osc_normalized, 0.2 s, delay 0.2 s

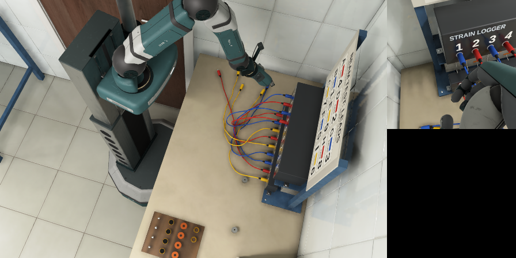R 461 338 1090, -6 68 -73, 86 -33 -38, 13, tips 17 27 107, 17 67 108, 6 43 74. Base. Camera 575 -499 2420, -18 33 -93, 88 47 -1

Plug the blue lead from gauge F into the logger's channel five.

[0.023, 0.103, -0.337, -0.055, -0.171, 0.200, 0.74, 0.000, 0.000, 0.000, 0.000, 0.000, 0.000, 0.000, 0.000, 0.000, 0.000, 0.000, 0.000]
